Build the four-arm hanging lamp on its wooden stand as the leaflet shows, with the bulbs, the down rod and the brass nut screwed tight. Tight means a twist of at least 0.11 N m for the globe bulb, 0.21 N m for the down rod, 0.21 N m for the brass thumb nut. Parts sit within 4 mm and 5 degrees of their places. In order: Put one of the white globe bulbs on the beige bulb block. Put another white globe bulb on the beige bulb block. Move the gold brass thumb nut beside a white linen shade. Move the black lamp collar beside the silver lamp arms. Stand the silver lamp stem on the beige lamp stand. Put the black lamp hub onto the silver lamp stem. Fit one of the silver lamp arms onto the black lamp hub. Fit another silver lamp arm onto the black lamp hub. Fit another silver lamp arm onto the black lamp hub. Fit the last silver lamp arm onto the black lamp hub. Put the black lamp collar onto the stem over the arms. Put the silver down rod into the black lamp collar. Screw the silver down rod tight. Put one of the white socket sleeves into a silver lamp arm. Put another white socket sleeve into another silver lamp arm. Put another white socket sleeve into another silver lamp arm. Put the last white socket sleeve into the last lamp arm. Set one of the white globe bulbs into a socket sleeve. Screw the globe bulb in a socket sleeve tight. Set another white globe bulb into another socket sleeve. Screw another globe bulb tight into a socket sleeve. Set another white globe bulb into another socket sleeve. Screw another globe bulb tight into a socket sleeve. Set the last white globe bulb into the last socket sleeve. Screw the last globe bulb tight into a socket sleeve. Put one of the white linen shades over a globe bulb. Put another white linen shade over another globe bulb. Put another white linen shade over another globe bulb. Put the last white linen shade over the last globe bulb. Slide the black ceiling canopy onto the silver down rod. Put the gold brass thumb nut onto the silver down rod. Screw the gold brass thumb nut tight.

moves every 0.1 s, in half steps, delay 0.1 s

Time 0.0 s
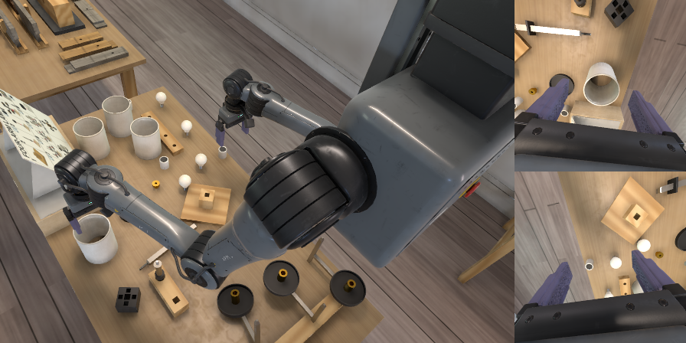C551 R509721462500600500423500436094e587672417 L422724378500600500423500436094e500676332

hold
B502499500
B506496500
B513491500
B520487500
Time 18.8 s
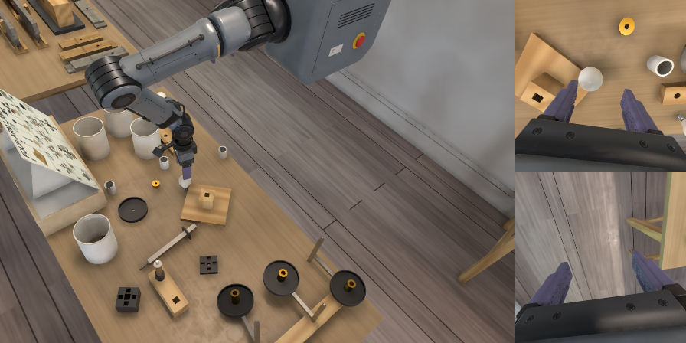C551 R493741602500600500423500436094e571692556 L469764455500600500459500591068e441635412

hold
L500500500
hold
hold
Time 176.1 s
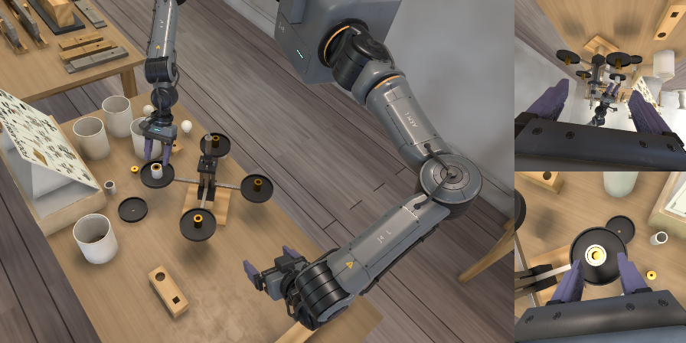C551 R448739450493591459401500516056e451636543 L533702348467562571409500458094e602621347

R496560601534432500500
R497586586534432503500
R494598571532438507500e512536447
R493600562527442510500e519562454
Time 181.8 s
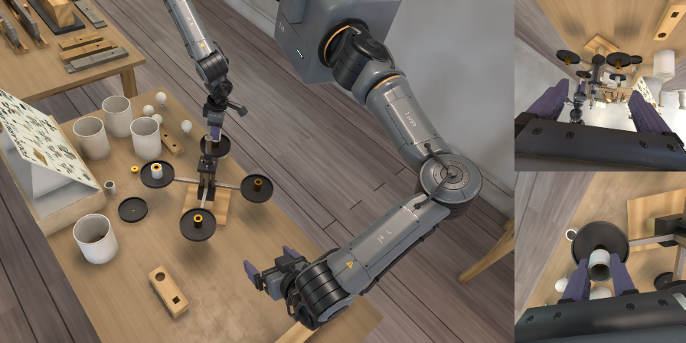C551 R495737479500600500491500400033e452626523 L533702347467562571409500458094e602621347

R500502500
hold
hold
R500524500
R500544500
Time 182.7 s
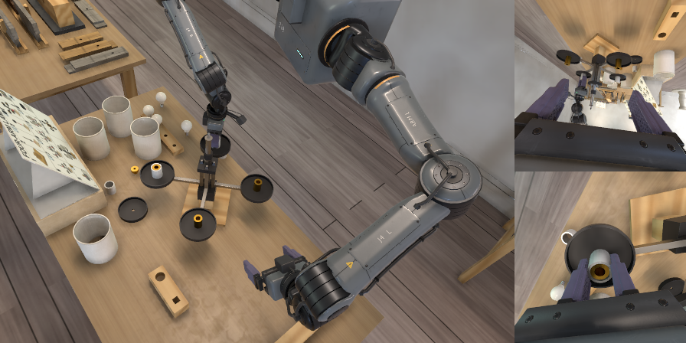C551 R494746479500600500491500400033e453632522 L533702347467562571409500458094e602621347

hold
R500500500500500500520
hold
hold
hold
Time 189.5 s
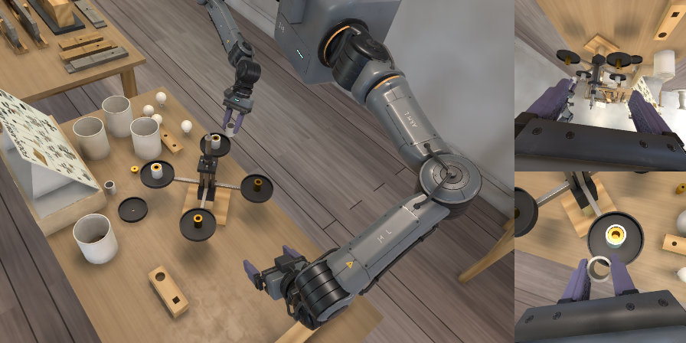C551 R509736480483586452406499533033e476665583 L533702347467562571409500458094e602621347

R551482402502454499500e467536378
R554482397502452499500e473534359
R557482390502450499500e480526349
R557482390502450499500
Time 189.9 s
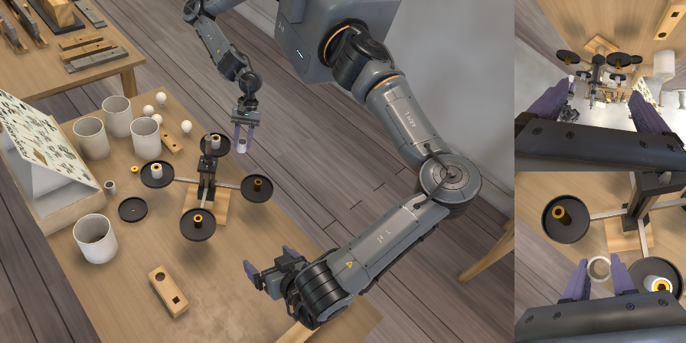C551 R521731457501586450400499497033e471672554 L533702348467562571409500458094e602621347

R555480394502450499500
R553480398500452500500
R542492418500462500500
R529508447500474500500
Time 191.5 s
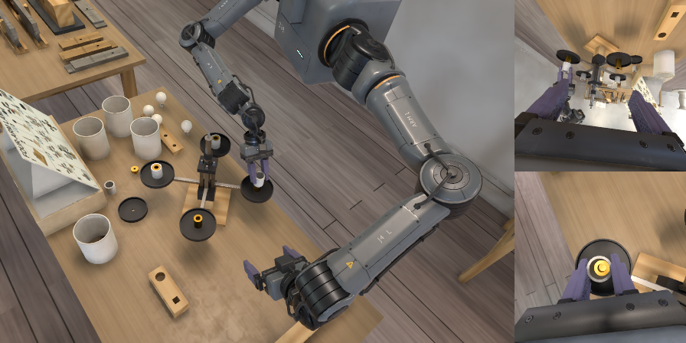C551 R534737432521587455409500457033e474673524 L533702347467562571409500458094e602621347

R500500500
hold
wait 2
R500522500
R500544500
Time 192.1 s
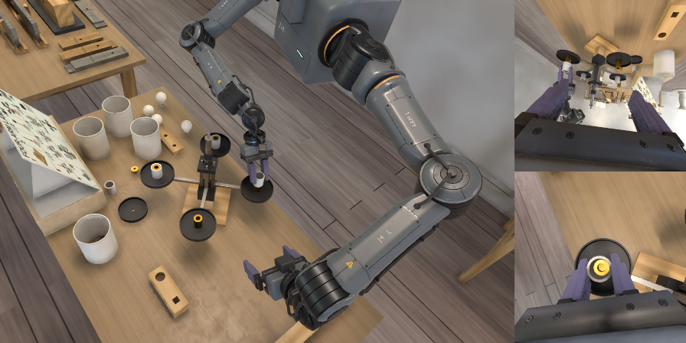C551 R534739432521587456410500457033e474674525 L533702347467562571409500458094e602621347

R500542500
R500526500
R498512501
hold
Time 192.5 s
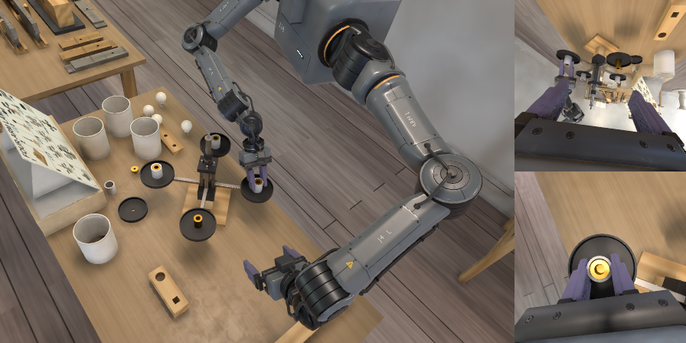C551 R534746432521587455409500458033e475676526 L533702347467562571409500458094e602621347

hold
R500502500
R500502500500500500520
hold
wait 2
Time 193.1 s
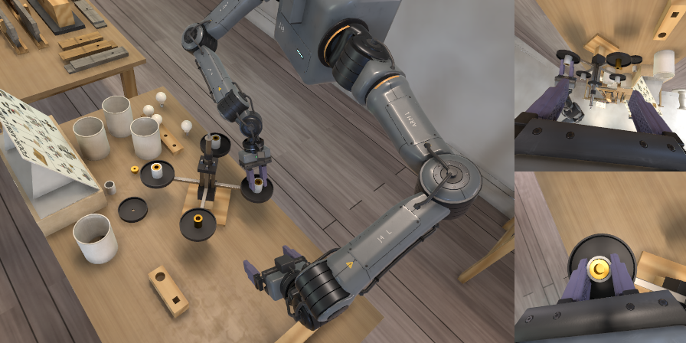C551 R533746432521587455410500457046e475676526 L533702347467562571409500458094e602621347

hold
hold
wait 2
R502472499
R502444499
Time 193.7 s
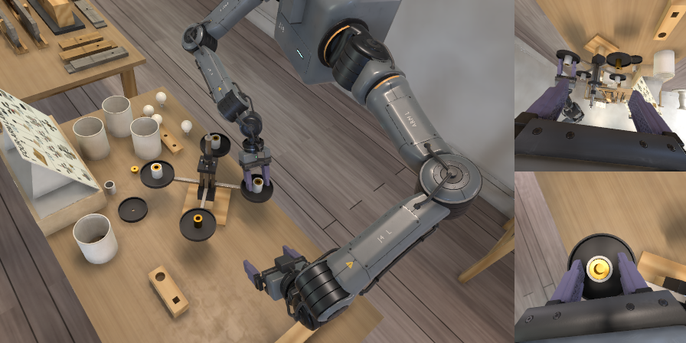C551 R534744432521587455409500458053e475675526 L533702348467562571409500458094e602621347

R499436498
R499446498
R500468500
hold
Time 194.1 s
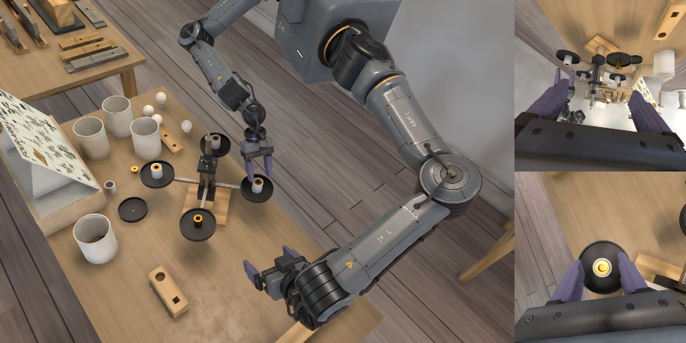C551 R534732432521587455409500457053e472672523 L533702347467562571409500458094e602621347

hold
R500500500
hold
B500500506
B500500517
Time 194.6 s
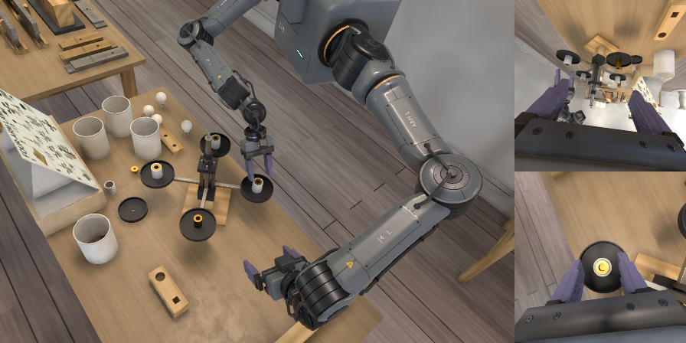C551 R534732432521587455410500457053e472671522 L533702347466562571410500457094e603621347

B500500530
B500500542
B500501552
B500501560
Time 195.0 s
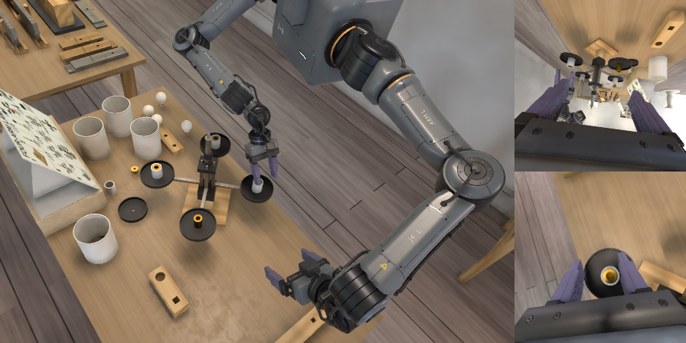C551 R541732429527587458416500446053e469671511 L551702345458562566415500447094e620621353

B500500567
B500500572
B500500574
B500500575
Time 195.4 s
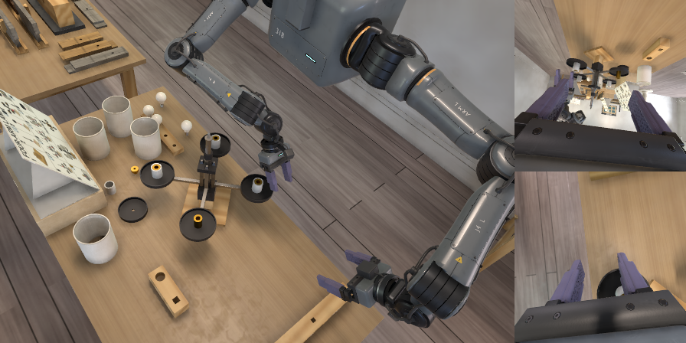C551 R555732425535587465429500429053e466671490 L582702345445562556429500430094e648621368

B500500574
B500500570
B500500565
B500500557
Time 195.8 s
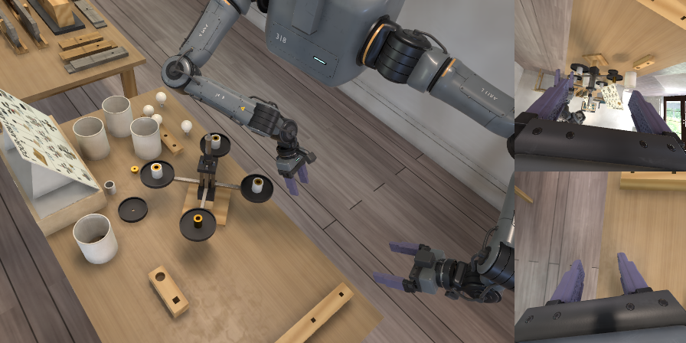C551 R569732424542587473446500416053e469671469 L613702352434562542446500416094e672621389

B500500548
B500500538
B500500526
B500500513
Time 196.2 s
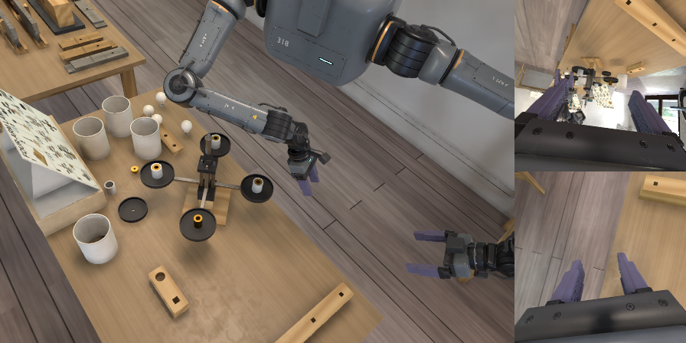C551 R577732425545587479457500410053e472671457 L629702359429562534456500410094e683621402

hold
hold
hold
hold
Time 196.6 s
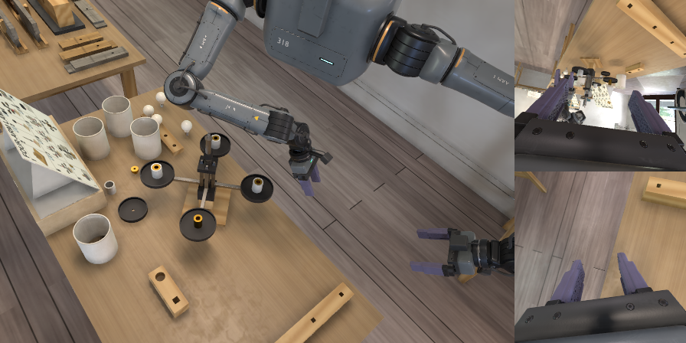C551 R577732425545587479457500410053e472671457 L630702359429562534457500410094e684621403

R475486490502520502500
R445470478502540504503
R420456469504558504500
R408448466506570504500
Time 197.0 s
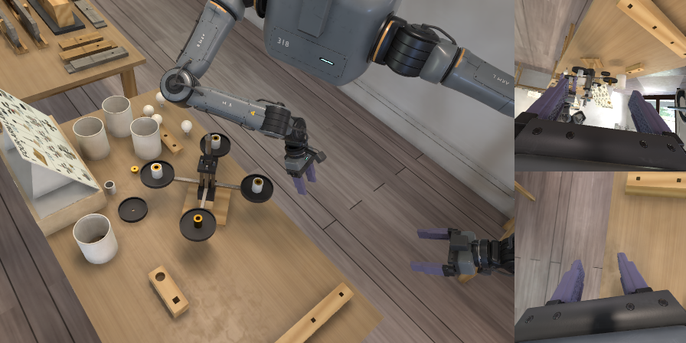C551 R566726421536588470434501424055e468670458 L630702359429562534457500410094e684621403

R410450466504568506500
R418456468504562506500e496458466
R422458473506560504500e488406437
R412458474508566503500e479352422
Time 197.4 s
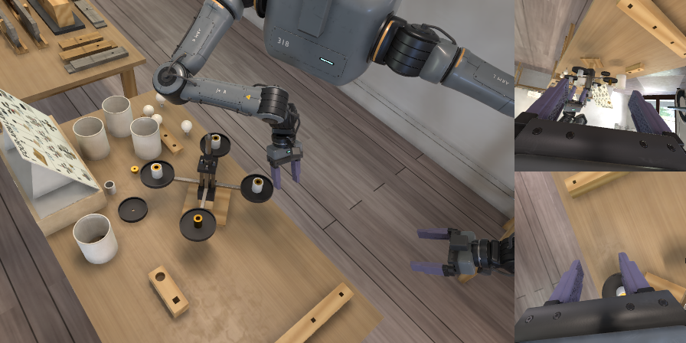C551 R548716415516590460407501464056e464658451 L630702359429562534457500410094e684621403

R397458475508572503500e480336435
R389462483510576503500e483348459
R384468492510580501500e485360481
R380476498510582501500e480370499 Le498502502
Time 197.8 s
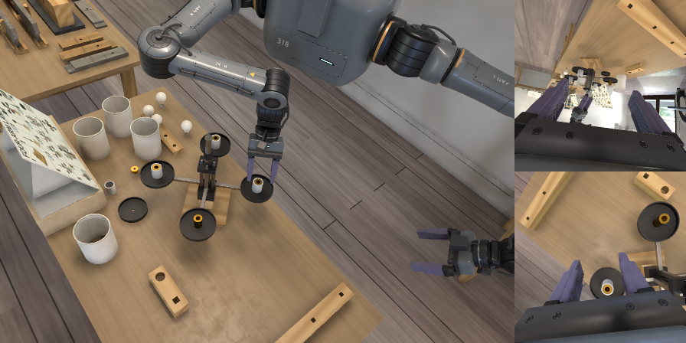C551 R524708411493593463402501520056e459626442 L630702359429562534457500410094e684621403

R377482504510582499500e479380513
R375490510508580497500e474392526
R375496516506580496500e470410536
R377498518506580494500e459448545
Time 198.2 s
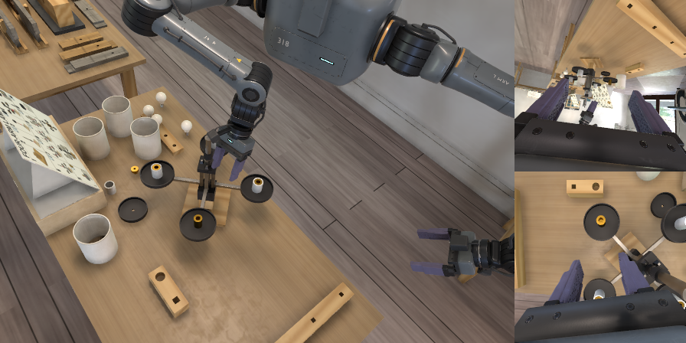C551 R497706414477595478432501573056e453603447 L630702359429562534457500410094e684621403

R379500518507580492500e446484555
R379500518505580492500
R380502520502580494500
R384506520502580494500
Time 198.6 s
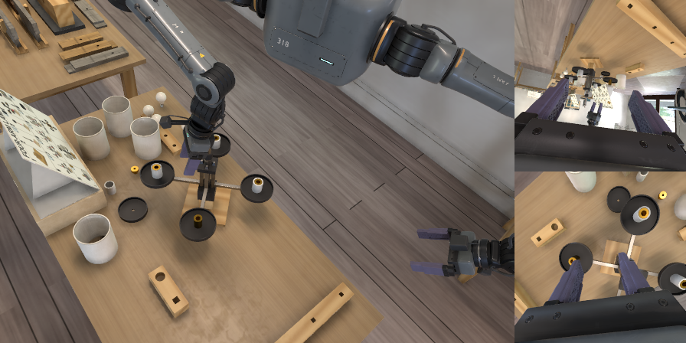C551 R470706418475597496487501599056e440601461 L630702359429562534457500410094e684621403

R390510521501578492500
R396520521499580492500e460520557
R404532524496580494500e469526548
R414548526496578494500e471536546
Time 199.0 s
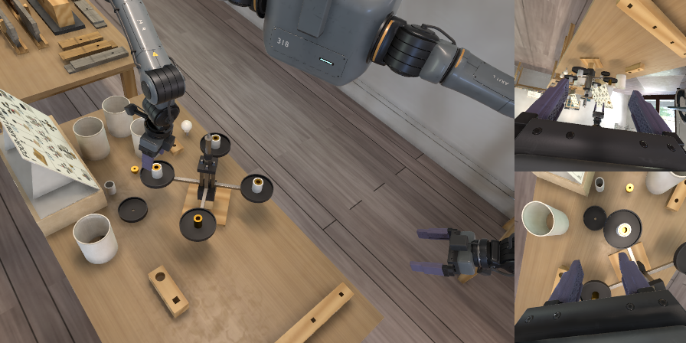C551 R447710423483598509547500588056e431606473 L630702359429562534457500410094e684621403

R422560527496578494500e477544539
R428572529494578496500e477554541
R436582532492578495500e481562545
R442592534492580497500
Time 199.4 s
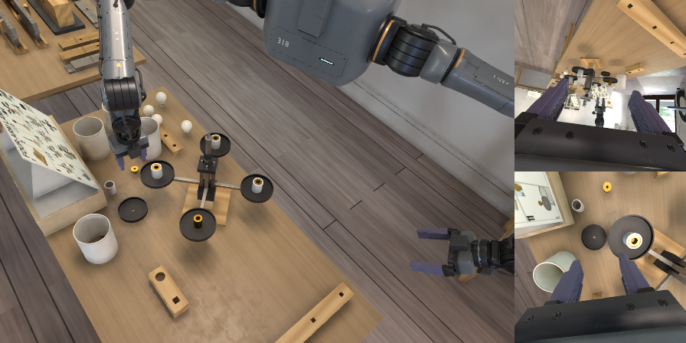C551 R431726429494599512589500546056e427618483 L630702359429562534457500410094e684621403

R443598536492580499500
R444596532492578499500
R444598532492578499500
R444598532490580503500
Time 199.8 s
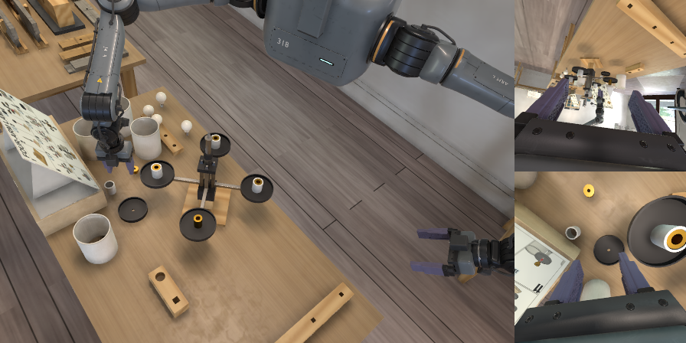C551 R419747437502600508599499486056e426633489 L630702359429562534457500410094e684621403

R444598534492578503500e511560517
R444592532492574503500e515558509
R450582525492568505500
R463564520496552506500
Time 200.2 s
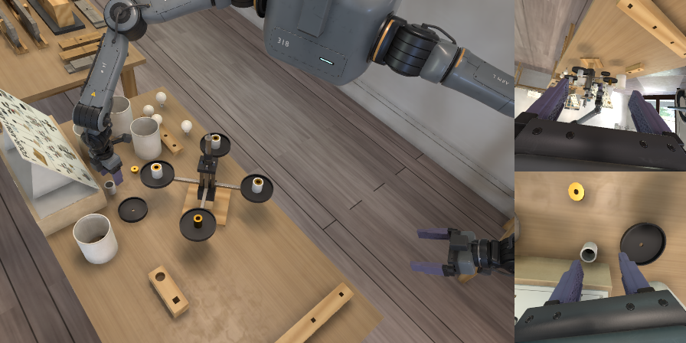C551 R407768444502600502575500434056e429646491 L630702359429562534457500410094e684621403

R475544512498534504500
R488522503498516502500
hold
hold
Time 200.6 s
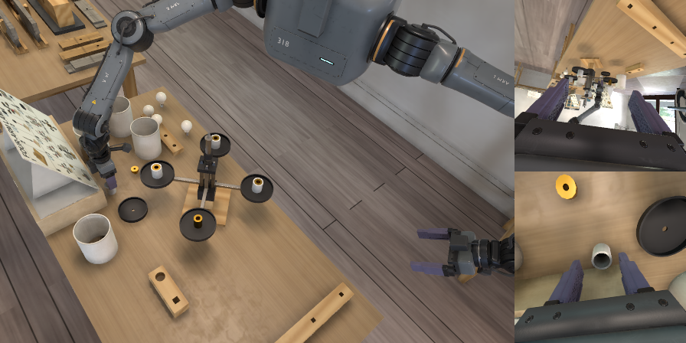C551 R403774446500600500564500423056e432651490 L630702359429562534457500410094e684621403

hold
hold
R500518496498500500500
R501538492
R504544494500500500500
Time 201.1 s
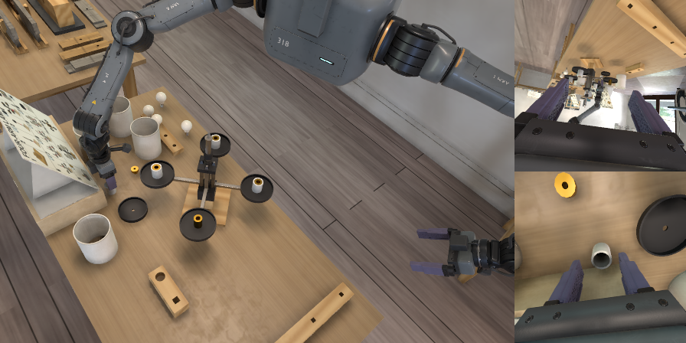C551 R403776446500600500564500423056e434655488 L630702359429562534457500410094e684621403

R502536496
R498522500
hold
hold
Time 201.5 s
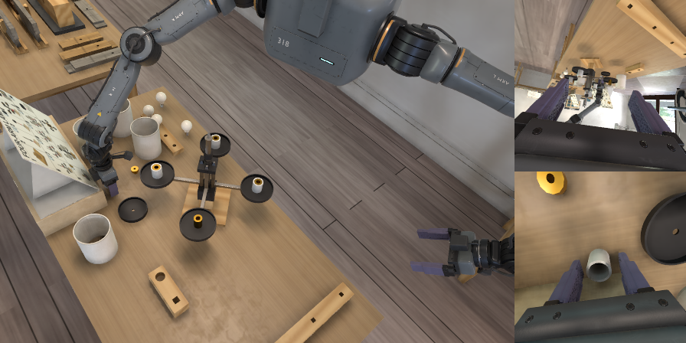C551 R403783445500600500564500423056e438659484 L630702359429562534457500410094e684621403

R500498502500500500460
R500500500500500500460
R500500500500500500460
hold
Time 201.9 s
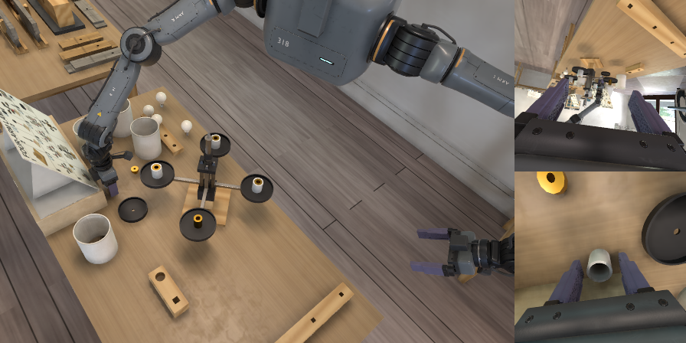C551 R403783445500600500564500423056e438659484 L630702359429562534457500410094e684621403

R500500500500500500460
R500500500500500500464
R500500500
hold
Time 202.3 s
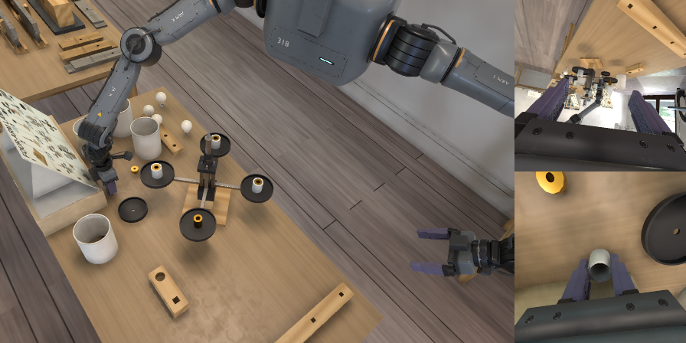C551 R403783445500600500564500423033e438659485 L630702359429562534457500410094e684621403

hold
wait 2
R502474498
R509450493500498500500
R522440475500490500500e467448518
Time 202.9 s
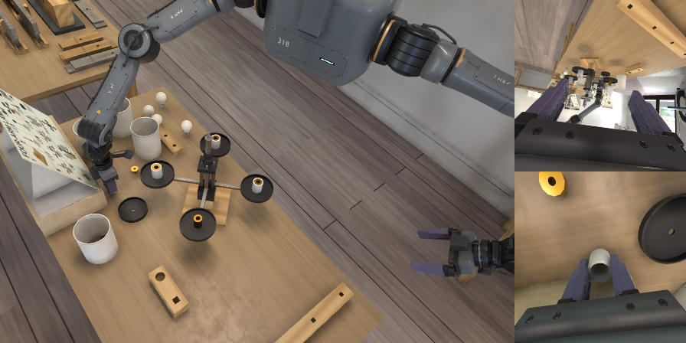C551 R404777444500600500564500424033e434655488 L630702359429562534457500410094e684621403

R545444457500482500500
R564444438500476500500
R575444429500472498500
R575442427502470498500
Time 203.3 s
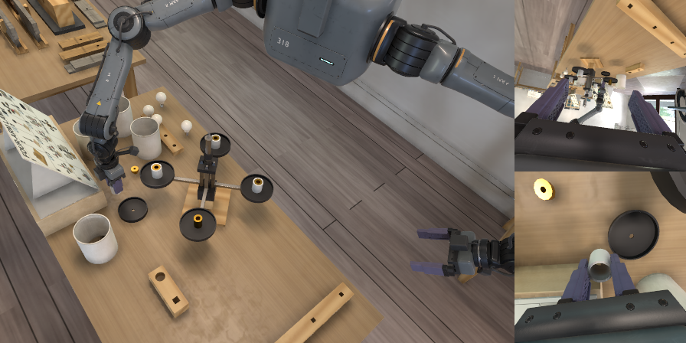C551 R417765432500600499577500436033e431646487 L630702359429562534457500410094e684621403

R575440425502470500500e507468452
R575440425500470500500e509466449
R577442425500470500500
R577442427500470500500
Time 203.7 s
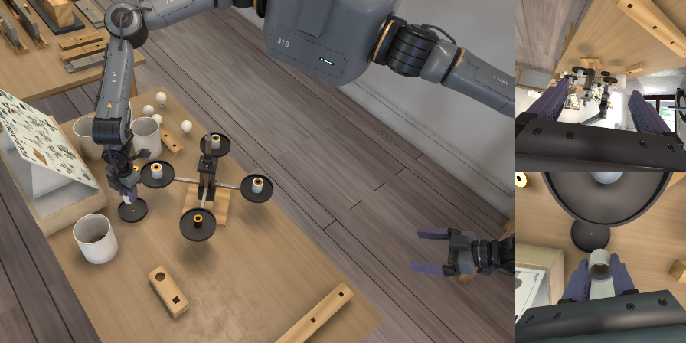C551 R433752416500600500589500455033e433639476 L630702359429562534457500410094e684621403

R577440427500470498500
R575440425502470498500
R575440425502470500500e538468434
R577442427500470500500e543466433
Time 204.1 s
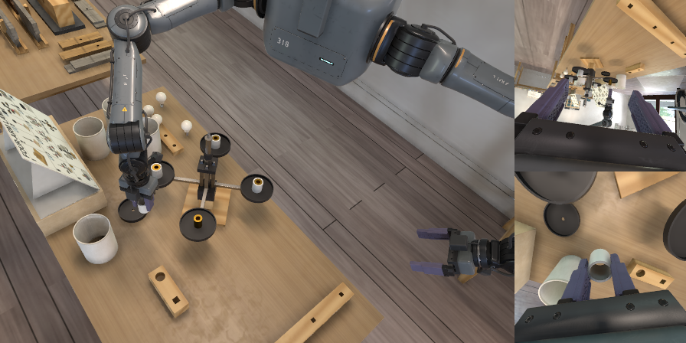C551 R450738399500600500597500477033e439633462 L630702359429562534457500410094e684621403

R581444435500470500500e544470439
R595454458500468500500e537476454
R607466483500466500500e530482466
R607482513500468500500e519490479
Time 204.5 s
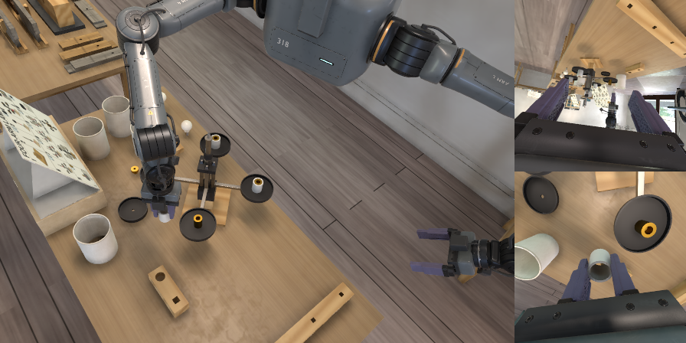C551 R471728389500600500600500502033e447628452 L630702359429562534457500410094e684621403

R596496530500474500500e513498487
R568512531500482500500
R541522519502488498500
R518522507
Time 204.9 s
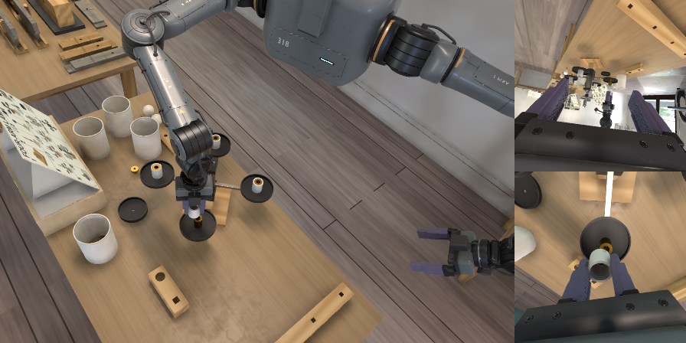C551 R486730395500600500599500517033e450629449 L630702359429562534457500410094e684621403

R504518500
R500512500
R500504500
hold
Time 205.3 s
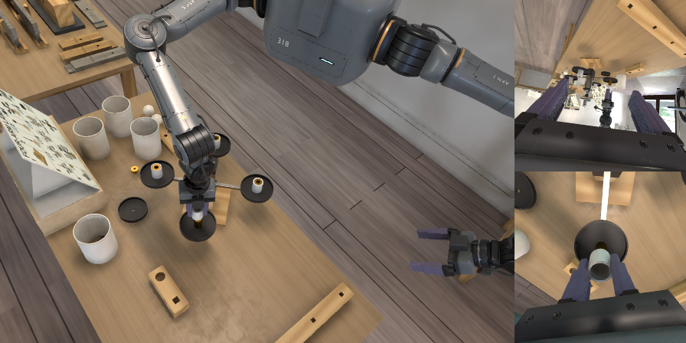C551 R487732395500600501598500517033e451631449 L630702359429562534457500410094e684621403

hold
R502512498498500500500
R504524498
R502526500
R500520500
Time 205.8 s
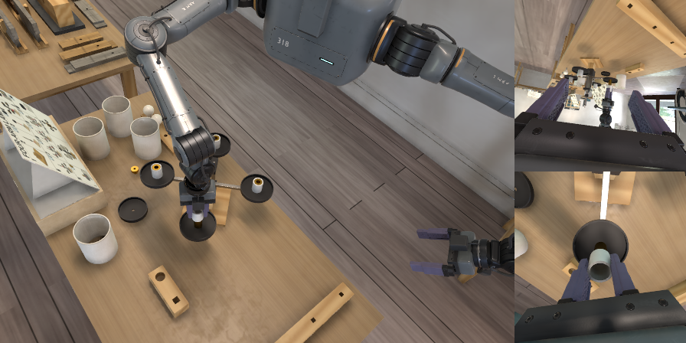C551 R488735395500600500598500517033e452633449 L630702359429562534457500410094e684621403

R500512500
R500504500
hold
hold
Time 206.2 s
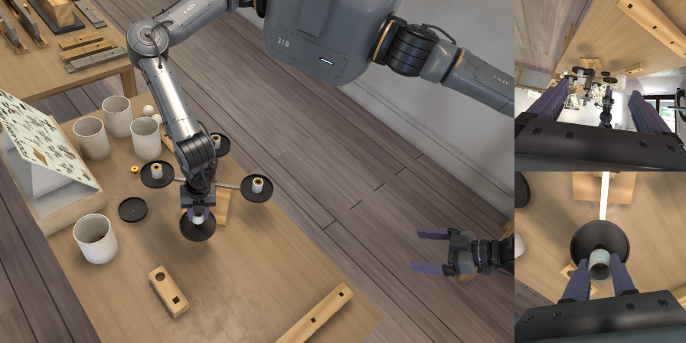C551 R488738395500600500598500517033e452634449 L630702359429562534457500410094e684621403

R500522500
R500544500
R500542500
R500526500
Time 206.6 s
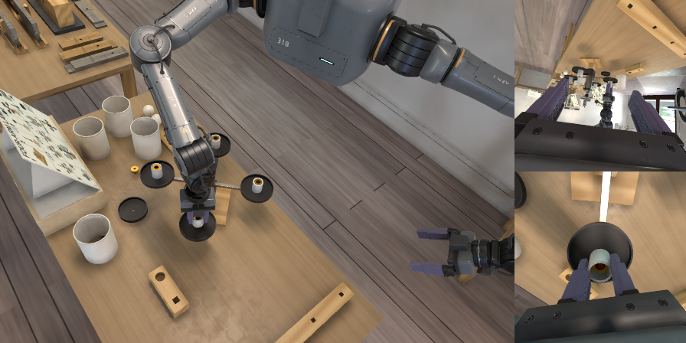C551 R487744395500600500598500517033e454638449 L630702359429562534457500410094e684621403

R500512500
R500504500
hold
hold
R500500500500500500520
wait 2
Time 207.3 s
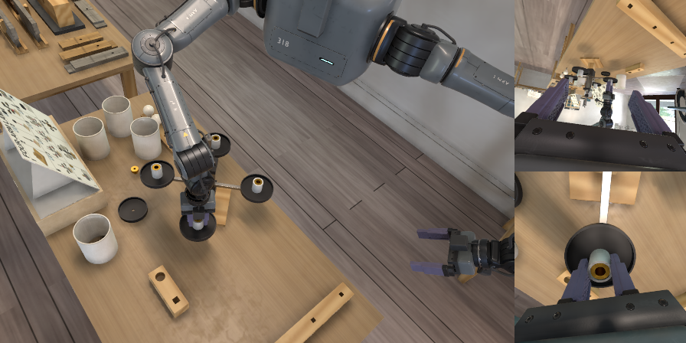C551 R487746395500600500598500517033e454639449 L630702359429562534457500410094e684621403

hold
hold
hold
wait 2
R496470502
